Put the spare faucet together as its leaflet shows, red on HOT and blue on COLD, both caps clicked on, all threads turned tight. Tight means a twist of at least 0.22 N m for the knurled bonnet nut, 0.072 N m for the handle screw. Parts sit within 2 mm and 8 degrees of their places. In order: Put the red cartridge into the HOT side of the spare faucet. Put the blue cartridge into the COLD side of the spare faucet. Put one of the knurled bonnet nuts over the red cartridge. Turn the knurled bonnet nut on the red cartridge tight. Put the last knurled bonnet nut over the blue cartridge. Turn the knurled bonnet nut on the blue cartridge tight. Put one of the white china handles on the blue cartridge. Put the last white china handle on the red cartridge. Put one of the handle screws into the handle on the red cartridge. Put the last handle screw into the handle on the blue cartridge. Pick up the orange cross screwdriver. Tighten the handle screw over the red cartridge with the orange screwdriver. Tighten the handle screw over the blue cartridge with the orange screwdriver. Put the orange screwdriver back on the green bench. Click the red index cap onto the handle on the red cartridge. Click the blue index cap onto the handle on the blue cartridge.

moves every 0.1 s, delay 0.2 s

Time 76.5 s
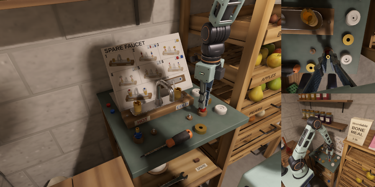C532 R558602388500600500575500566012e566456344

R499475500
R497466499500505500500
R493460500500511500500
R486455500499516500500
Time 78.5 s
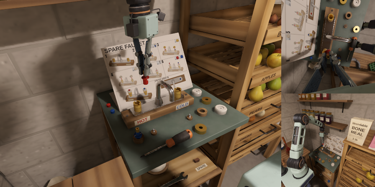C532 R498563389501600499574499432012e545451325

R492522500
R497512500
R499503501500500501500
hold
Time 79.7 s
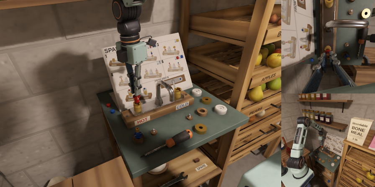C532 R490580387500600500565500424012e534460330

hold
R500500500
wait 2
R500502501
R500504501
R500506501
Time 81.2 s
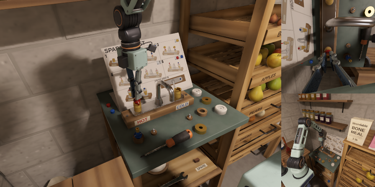C532 R490585388500600500565500424012e532462331

R500505500
R500505500
R500505500
R500500500
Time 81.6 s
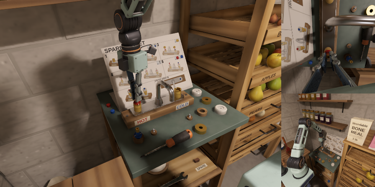C532 R490588388500600500565500424012e532463332

hold
hold
hold
hold
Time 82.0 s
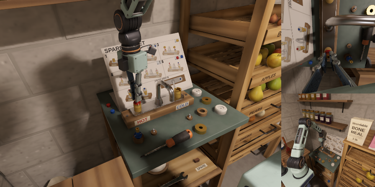C532 R490588388500600500565500424012e532463332

hold
R500500500500500500514
hold
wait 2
R500499500500500500504
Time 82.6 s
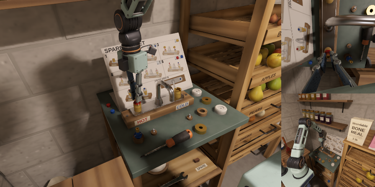C532 R490588388500600500565500424021e532463332

R500490499500499500500
R500480498500498500500
R500482488500495500500
R500490477500491500500
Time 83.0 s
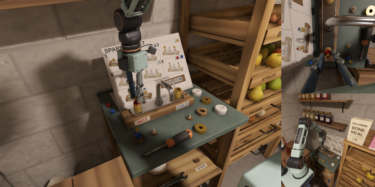C532 R490586388500600500566500425030e532462331

R500499469500487500500
R500505466500485500500
R499510465500484499500
R499513464500484499500
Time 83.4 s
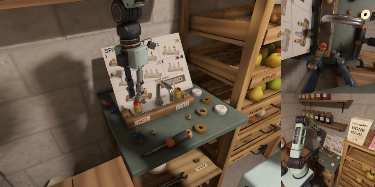C532 R490581379500600500575500434030e536457326

R499517465500484500500
R499520468500486500500
R500519479499491500500
R500517489499495500500
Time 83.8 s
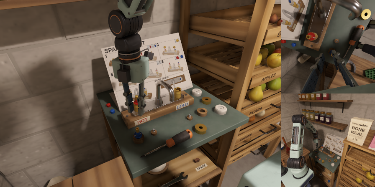C532 R490587363500600501589500454030e536454321

R500510497
hold
hold
hold
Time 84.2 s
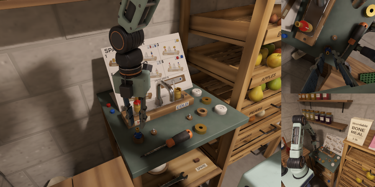C532 R490594357500600500593500463030e534456321

R500510501
R500519502
R500520501
R500515500
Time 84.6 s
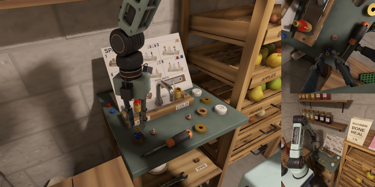C532 R491597357500600500593500463030e533457322

R500509500
R499504501
R500502500
hold
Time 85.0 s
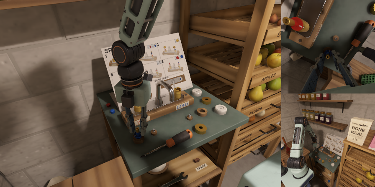C532 R490602358500600500593500462030e530460325

R500500500
R500499500500500500470
R500500500
hold
hold
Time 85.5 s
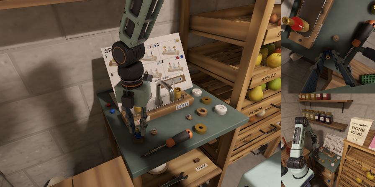C532 R490602358500600500593500462030e530461325

hold
hold
hold
hold
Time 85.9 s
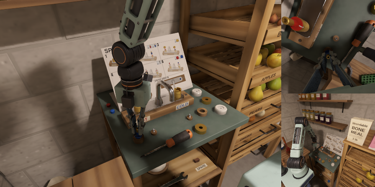C532 R490603358500600500593500462012e530461325

R500488500
R500474500
R503464502500505500500
R506459506500511500500
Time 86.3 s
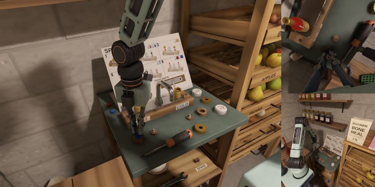C532 R490601358500600500593500462012e531460324

R510456510500516499500
R514453514500520499500
R517453516499523500500
R520455519499524500500
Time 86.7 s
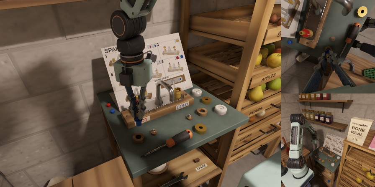C532 R493583360500600501586500449012e540451317

R523459522500525499500
R524461525500526499500
R528466528500527500500
R531472531500527500500
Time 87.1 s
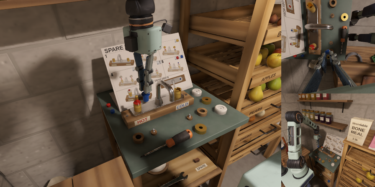C532 R501563369500600500562500421012e550445313

R535482534500527500500
R536493536500527499500
R535506535500525499500
R535516535500525500500
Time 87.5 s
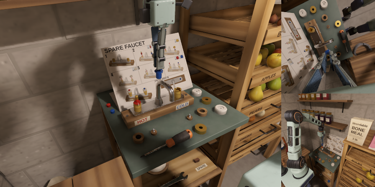C532 R515551382500600500525500403012e555444313

R533526533501524500500
R530533530501522500500
R525538525501519500500
R520538520501515500500
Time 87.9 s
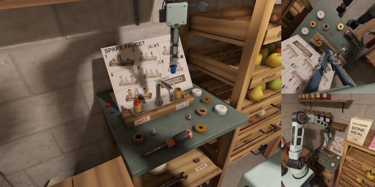C532 R529557397500600499487499401012e552447322

R513532513501508500500
R506523506
R502512502
R501503500
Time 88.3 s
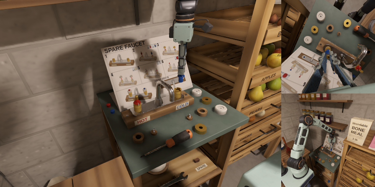C532 R538572407500600500465500406012e548454333

R500499500500500500500
hold
R499501500
R494504501
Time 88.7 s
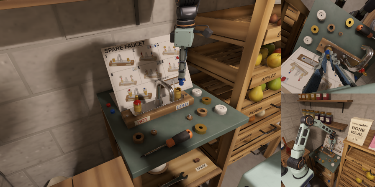C532 R539576407500600500465500406012e548455335

R490508503
R492511503
R496511501
R499507500
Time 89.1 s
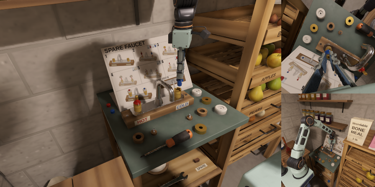C532 R537577408500600500465500406012e546457336

R500504500
hold
hold
hold
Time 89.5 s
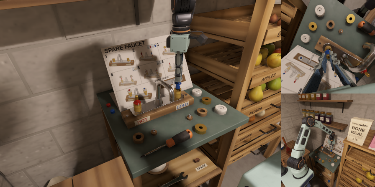C532 R536581408500600500465500406012e545458337

R500501499
R500504499
R500505500
R500505500
R500505500
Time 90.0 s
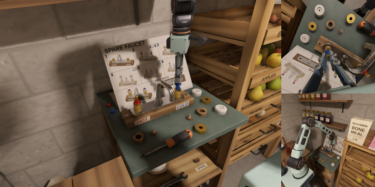C532 R536582408500600500465500406012e545459338

R500505500
R500505500
R500505500
R500505500
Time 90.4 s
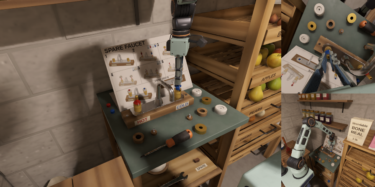C532 R536584408500600500465500406012e544460339

R500505500
R500506500
R500505500
R500505500
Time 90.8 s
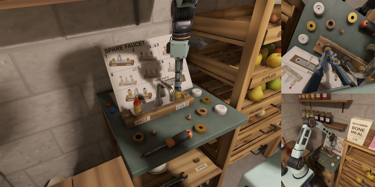C532 R536586408500600500465500406012e544461340

R500505500
R500500500
hold
hold
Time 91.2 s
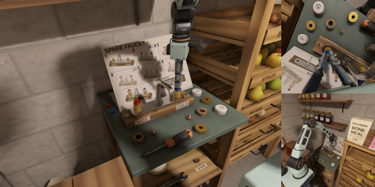C532 R536588408500600500465500406012e543461341

hold
hold
hold
R500500500500500500514
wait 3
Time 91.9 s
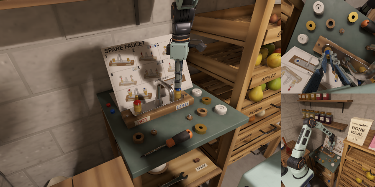C532 R536588408500600500465500406012e543461340

R501499500500500500536
R501490499500496500500
R501480496500490500500
R504480487500476499500
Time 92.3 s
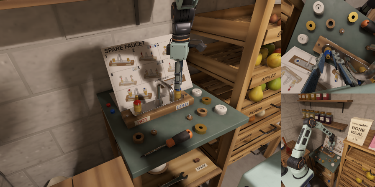C532 R536588408500600500465500406031e543461340

R508487478500462499500
R509494474500454500500
R509498474500452500500
R508502475500453499500
